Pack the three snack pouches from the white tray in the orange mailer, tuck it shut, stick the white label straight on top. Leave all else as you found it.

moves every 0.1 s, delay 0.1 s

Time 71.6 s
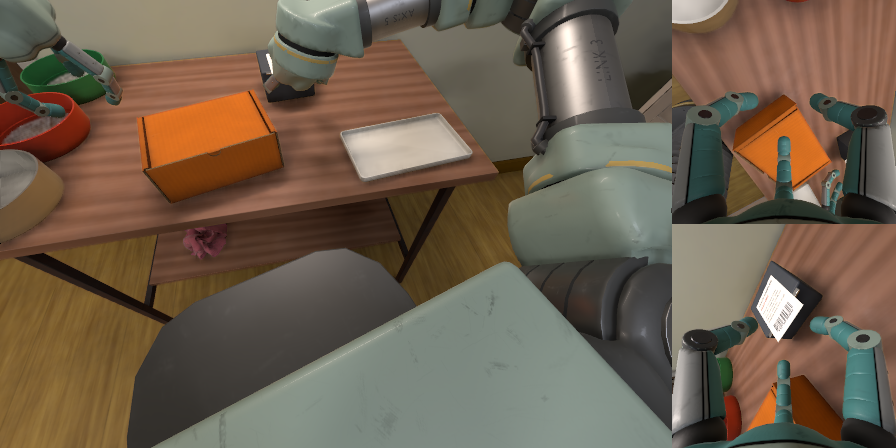C556 R480569392477553581515585449068t500458647i536521647m464521647e562523348 L406556349485594531461466585067t500541646i536480647m464479646e385517269

R497515510501499500500t500505500i496497500m504498500e492500501
R495521516t500505500i495497500m504498500e489502502 L500499499
R494522519t500505500i495498500m504497500e488505503
R494519519t500506500i495498500m504497500e489509504
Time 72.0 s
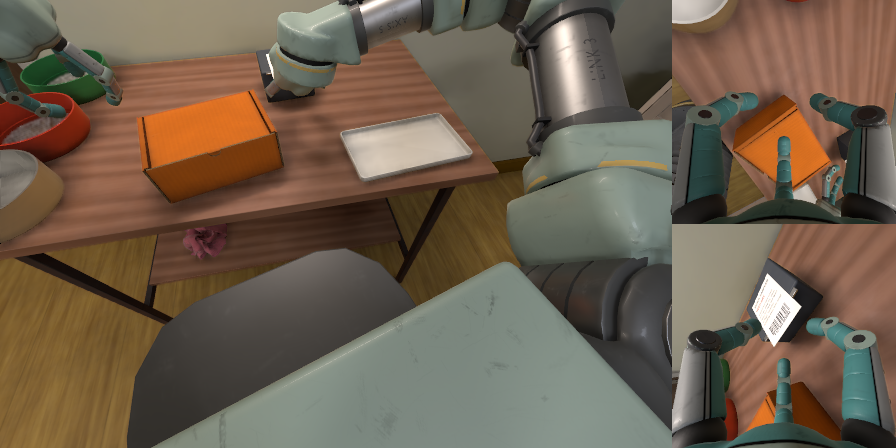C556 R478575396476553581515585449057t500464647i531518647m468518647e560523348 L406556349485594531461466585067t500541646i536480647m464479646e385517269

R495515517t500506500i495497500m504498500e490510504
R496509513t500506500i496497500m505498500e493509503
R498505509t500506500i495497500m505498500e495506502
R499502505t500506500i495497500m504497500
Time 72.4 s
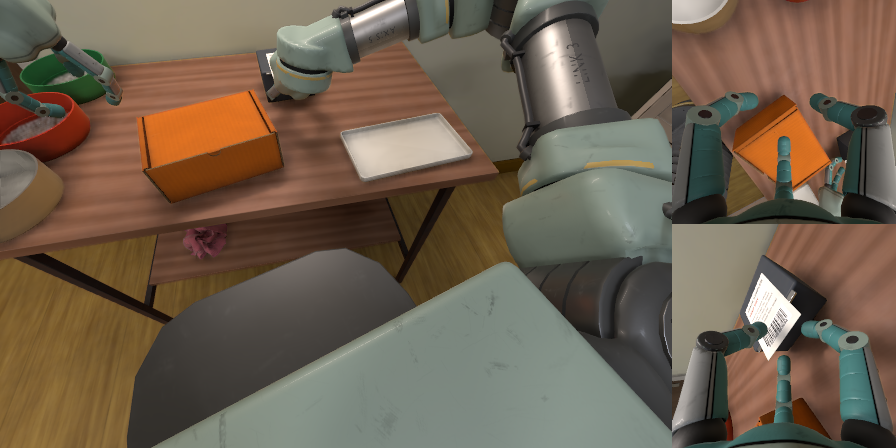C556 R477579401476553581515585449043t500472647i526515647m473516647e558525349 L406556349485594531461466585067t500541646i536480647m464479646e385517269

R500499502t500506500i495497500m504497500
Rt500506500i495497500m504497500
R500498500t500506500i495497500m504498500
R500497500t500505500i495497500m505498500
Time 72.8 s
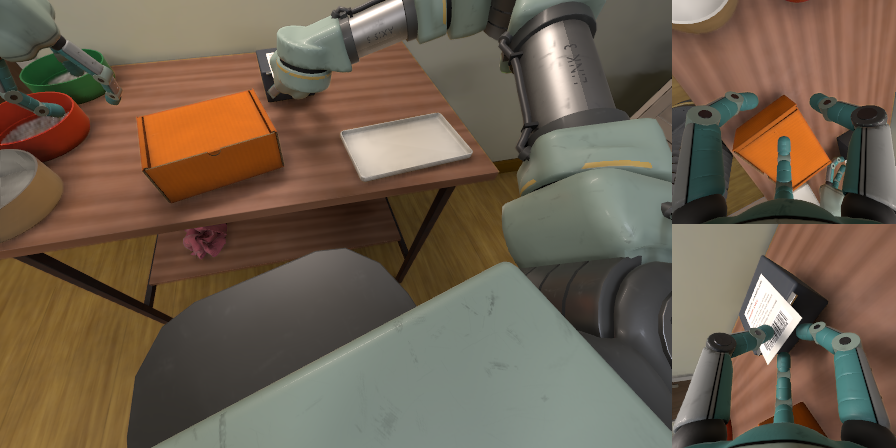C556 R477579402476553581515585449030t500480647i520511647m478512647e557525349 L406556349485594531461466585067t500541646i536480647m464479646e385517269

Rt500505500i495497500m505498500
Rt500505500i495497500m504497500
R500497499t500505500i495497500m504497500
Rt500505500i495497500m504497500
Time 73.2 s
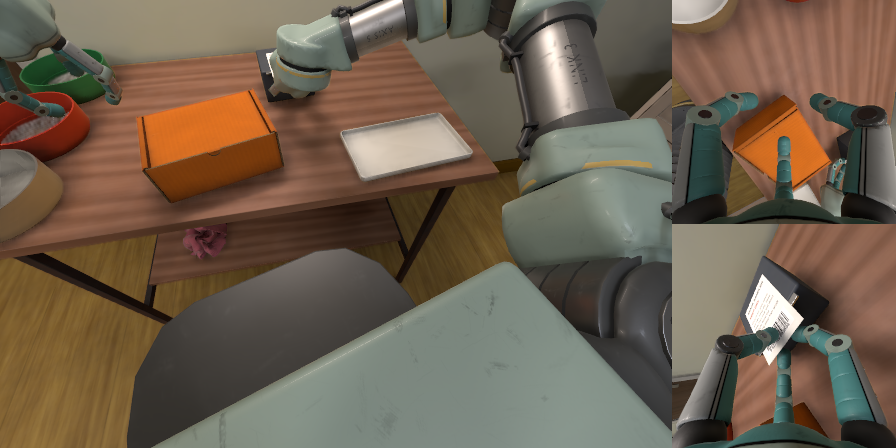C556 R477579402476553581515585449018t500486647i514508647m483510647e557525349 L406556349485594531461466585067t500541646i536480647m464479646e385517269

R500497500t500501500i495497500m505498500
Ri495497500m505498500
Ri495497500m505497500
R500498500i494497500m505497500
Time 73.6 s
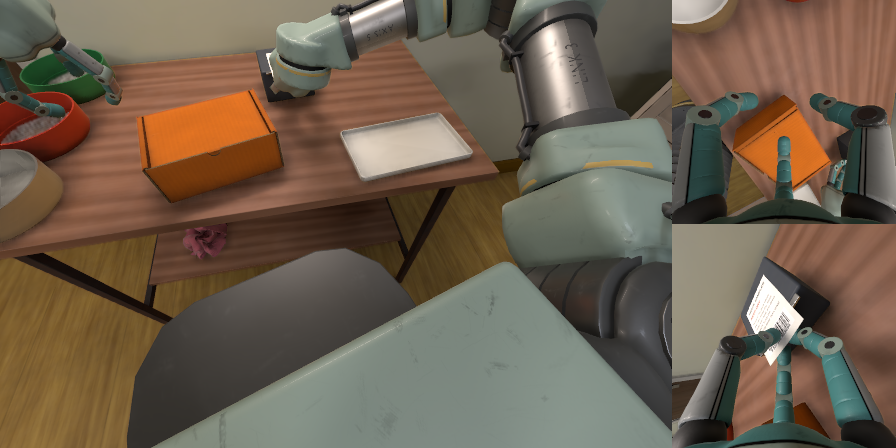C556 R477578403476553581515585449009t500487647i509505647m488507647e557525349 L406556349485594531461466585067t500541646i536480647m464479646e385517269

Ri495497499m505497499
Rm505497500
R500498499m505497500
Rt500502499i497498498m502499499
